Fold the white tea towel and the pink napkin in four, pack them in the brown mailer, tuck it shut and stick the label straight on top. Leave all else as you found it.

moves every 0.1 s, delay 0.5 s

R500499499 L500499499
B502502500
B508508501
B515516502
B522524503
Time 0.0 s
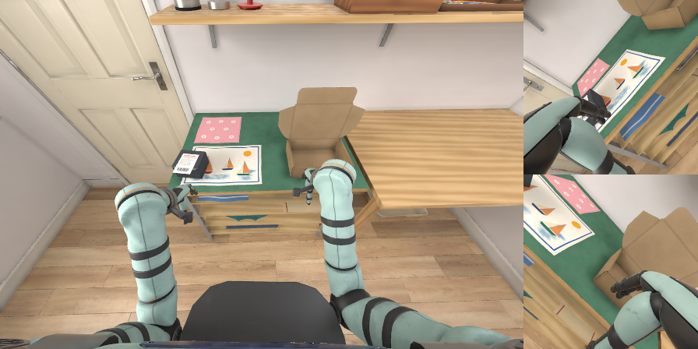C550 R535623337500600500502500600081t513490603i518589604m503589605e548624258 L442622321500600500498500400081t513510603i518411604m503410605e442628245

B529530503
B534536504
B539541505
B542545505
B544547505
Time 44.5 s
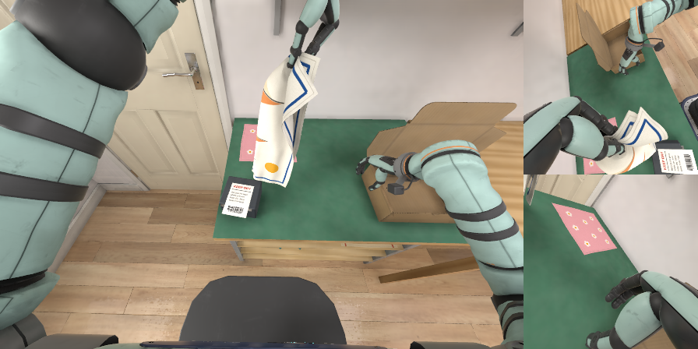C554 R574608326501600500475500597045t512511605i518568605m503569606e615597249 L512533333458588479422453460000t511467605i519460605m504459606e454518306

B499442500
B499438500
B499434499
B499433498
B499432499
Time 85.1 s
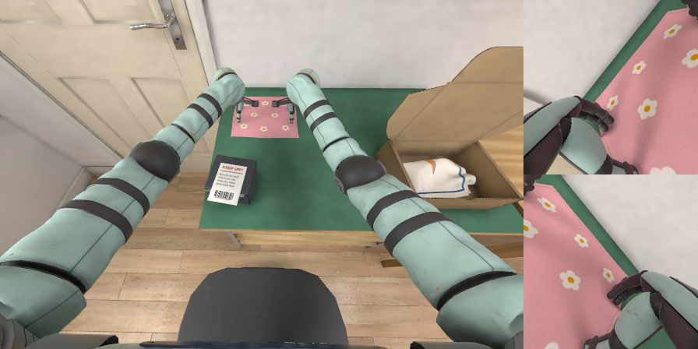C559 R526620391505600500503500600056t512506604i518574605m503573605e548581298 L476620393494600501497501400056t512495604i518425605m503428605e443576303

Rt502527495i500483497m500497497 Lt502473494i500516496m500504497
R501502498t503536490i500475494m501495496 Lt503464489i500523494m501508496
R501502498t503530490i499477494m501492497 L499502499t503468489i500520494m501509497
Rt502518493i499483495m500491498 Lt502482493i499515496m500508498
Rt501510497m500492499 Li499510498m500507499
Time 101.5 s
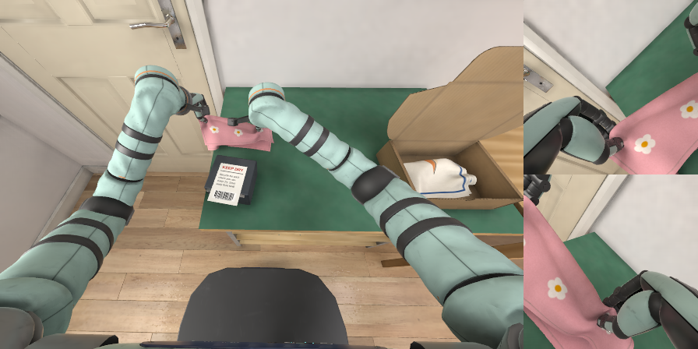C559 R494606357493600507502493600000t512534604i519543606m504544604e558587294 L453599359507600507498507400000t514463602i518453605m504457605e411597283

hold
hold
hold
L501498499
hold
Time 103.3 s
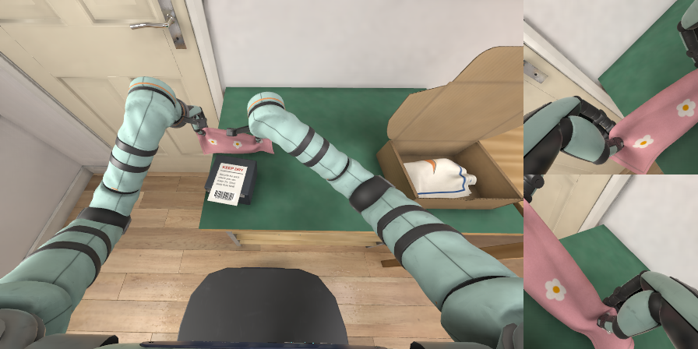C559 R494608348493600500502500600000t512534604i519543606m504544604e558592292 L453600348507600500498500400000t514463602i518453605m504457605e409600280

R501505504 L500514514
R501506505498503501500 L500515514499502500500
R501507505497505501500 L501516514498504500500
R500506505498505500500 L501514513498505500500
R501505504498505500500 L501511511498505500500
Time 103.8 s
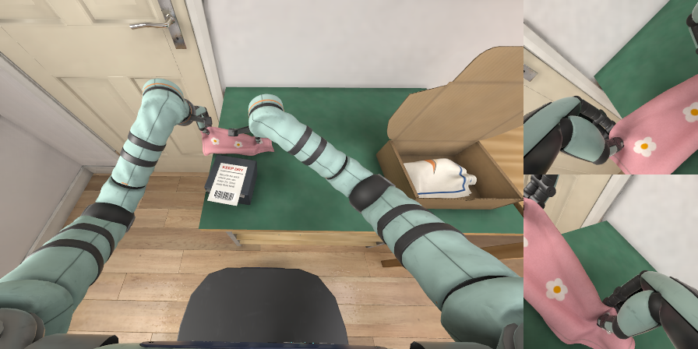C559 R494613352493600498501502600000t512534604i519543606m504544604e558591292 L453607356507600497498497400000t514463602i518453605m504457605e411599281

R501502502 L501506506499503500500
R500500500500501500500
hold
R501498498
L500498499
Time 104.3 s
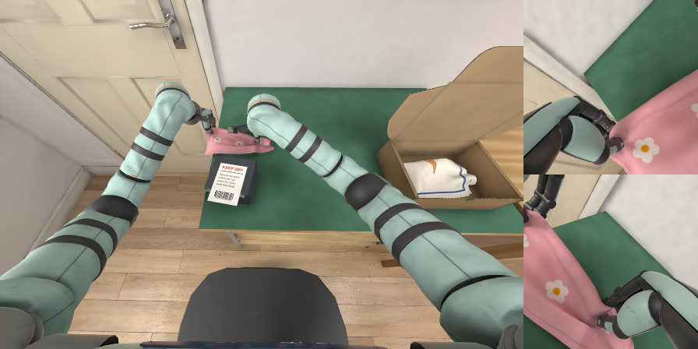C559 R494617355493600494508507599000t512534604i519543606m504544604e556591292 L453616364506600493492493401000t514463602i518453605m504457605e413598283

hold
hold
hold
R501499500
hold
hold
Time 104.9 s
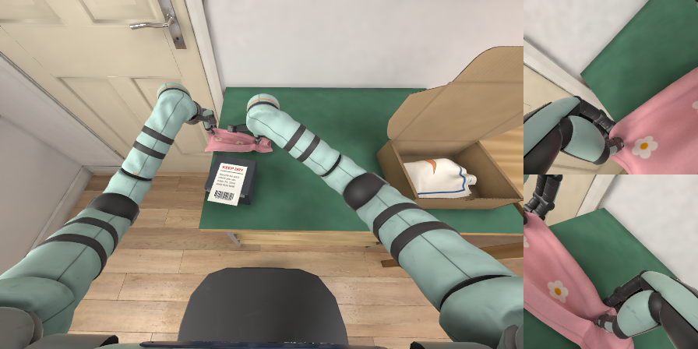C559 R494617355492600493510507599000t512534604i519543606m504544604e555591293 L453617365506599492490493401000t514463602i518453605m504457605e414597284

hold
Rt502511496i498493497m500500499 Lt500494498i499506498m500502499
R501497498t501494501i499508501m500512502 L501497499t499507501i499495500m500491501
R501495498t501476502i499525501m500525502 L501496499t499521503i500483501m500483501
R501492499t501469501i499530500m500528501 L499492498500501500500t499525502i500480500m500480500
R501480499t500474500i499524499e500491506 L492483495501501500500t499520501i500484500
R504468497500500501500m500510499 L486475492503501499500i500492500m500489500
R513467495501498505500 L488481490507505497500
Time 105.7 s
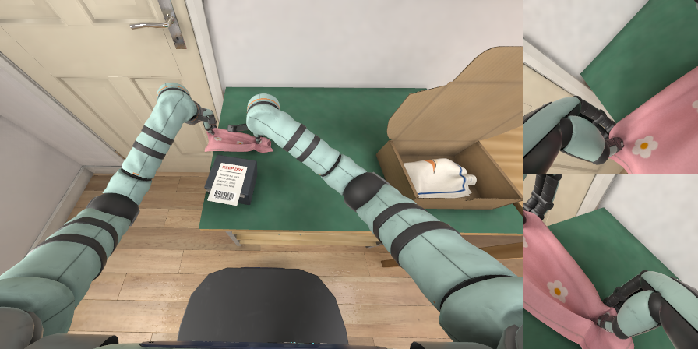C559 R494618356492600493510507599000t512534604i519544606m504545604e555590293 L453617365506600492490493401000t514463602i518453605m504457605e414597284

R522473492502496509500 L493491490511508495500t500502500m500496500
R529479490503495512500 L495497490514509494500
R533483489503494514500 L495498489515509494500
R535485489503494515500 L494499488514509493500
R534487490502494514500 L494500488514509493500
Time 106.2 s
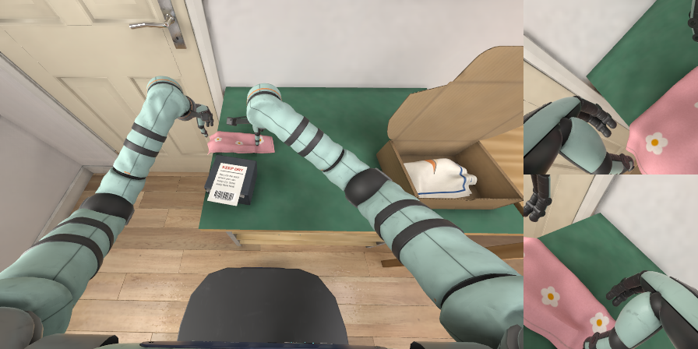C560 R495609355492599494510507599057t513505605i518574606m504574606e555588294 L450611363507600494489495401041t513488604i518433605m504436605e411596284

R528489491502495511500 L494501488515510493500
R520492494501496508500 L494502488515510493500
R510495497500498505500 L494503488514509493500e497512472
L495504489514509493500e499511474
R500499499500500500500 L496504489515510493500
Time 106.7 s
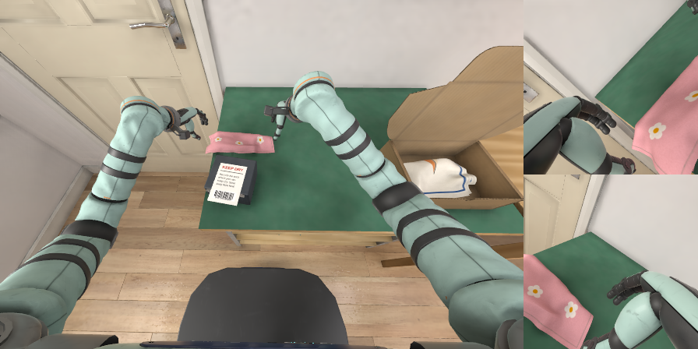C559 R509598351470595498499502600060t513502605i518575606m504575605e574593288 L447609359519597517474521406045t512490604i518432605m504432605e402603270

L497505489515509494500
L498508488514509494500
L499510488514509493500e509510484
L500512490514509493500e519515488
L502514491515510494500
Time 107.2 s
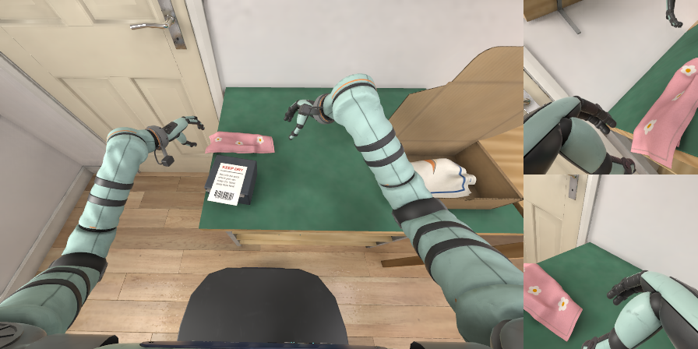C559 R518595348457590497493500600060t513502605i518575606m504575605e583596283 L444610353535586537462550422045t512490604i518432605m504432605e398610254

L503514492515510494500
L504513493513508494500
L503507495508505496500
L501501497503502499500
hold
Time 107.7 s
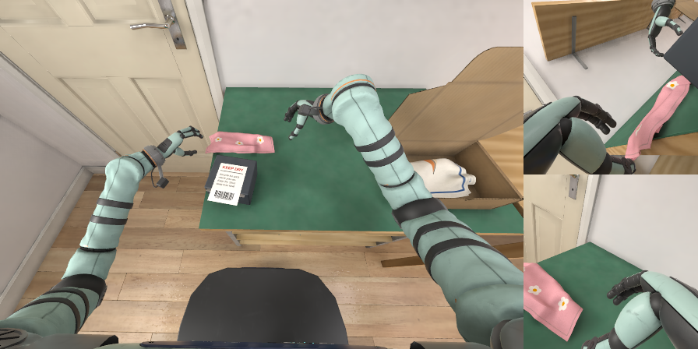C559 R518595348458591497493500600060t513502605i518575606m504575605e583596283 L443615348553568551459573446045t512490604i518432605m504432605e401615244

hold
L509498500t500496500i500503500m500503500
L517498500t500494500i500505500m500505500
L516500503i500505500m500505500
L512502505t500499500i500501500m500501500
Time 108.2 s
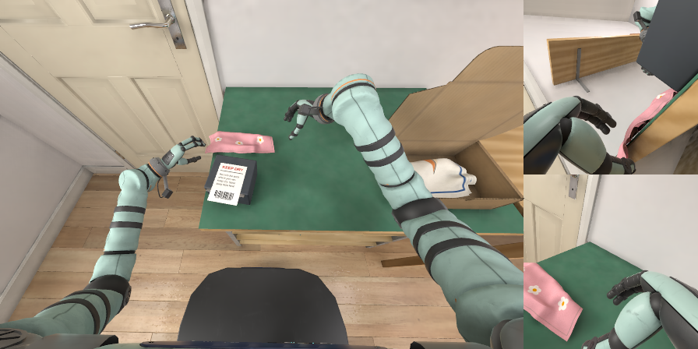C559 R518595348458591497493500600060t513502605i518575606m504575605e583596283 L445620345564553555460585465045t512490604i518432605m504432605e410619243

L507502504t501495500i500503500m500501500
L502500501500499500500t500499500i500502500m500502500
Lt500497500i500503500m500502500
Lt500492499i500506499m500504500
Lt500501500i500500499m500501500
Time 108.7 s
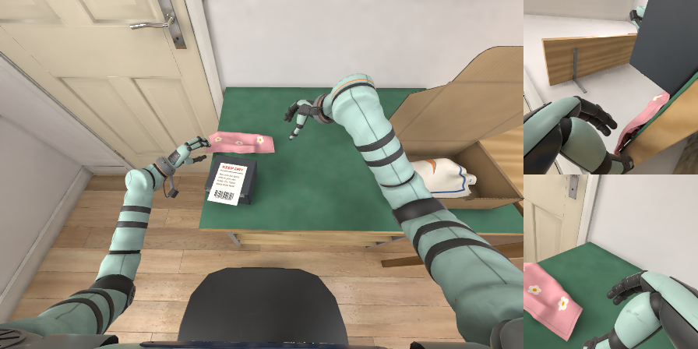C559 R518595348458591497493500600060t513502605i518575606m504575605e583596283 L450620346564553555460585465037t512485604i518436605m504436605e412620243

Lt500502500i500499500
L499499499m500499500
hold
hold
hold
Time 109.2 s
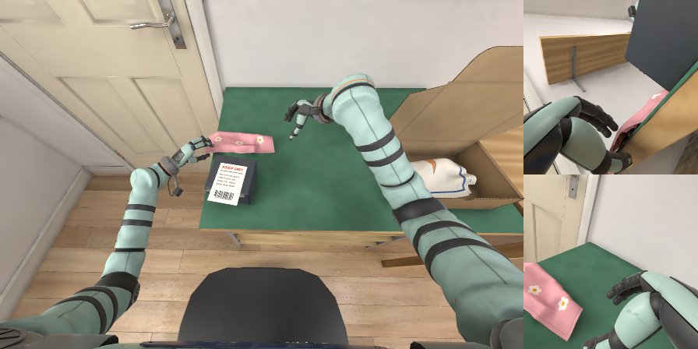C559 R518595348458591497493500600060t513502605i518575606m504575605e583596283 L451621347564553556460585465030t513481604i518440605m504438605e414620244

Lt500494500i500505500m500506500
L501498499500501500500t500489500i500511500m500511500
Lt500496500i500502500m500501500
Li500501500m500501500
Lt500497500i500504500m500504500
Li500505500m500505500
